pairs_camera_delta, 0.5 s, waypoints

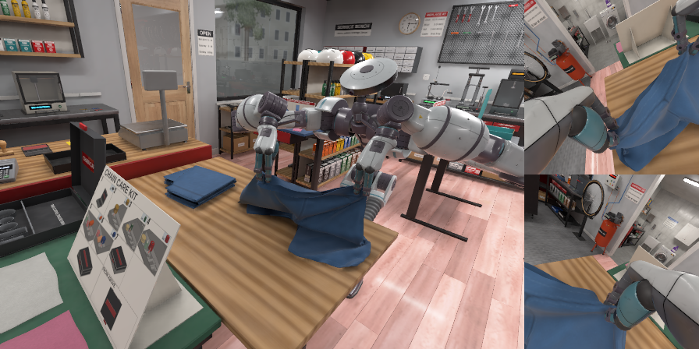R 13 6 894, -4 95 31, -30 28 -91, 0, tips 21 43 153, 31 62 155, 6 63 153. L 311 46 836, -2 86 51, 53 -42 73, 0, tips 22 -45 154, 32 -63 155, 5 -58 154. Base. Camera 572, 5 -92 -39

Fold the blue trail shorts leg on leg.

R: position x=-6 y=-94 z=+14 rotation rx=-3.2 ry=+7.1 rz=+1.9 thumb thumb_x=+4 thumb_y=+31 thumb_z=-13 index index_x=-2 index_y=-21 index_z=-9 middle middle_x=+0 middle_y=-8 middle_z=-4 | L: position x=-16 y=-78 z=-23 rotation rx=-6.0 ry=+0.1 rz=+6.3 thumb thumb_x=+3 thumb_y=-32 thumb_z=-13 index index_x=-3 index_y=+20 index_z=-9 middle middle_x=+2 middle_y=+7 middle_z=-4 | base forward=+0 left=+0 turn_left=+0.0
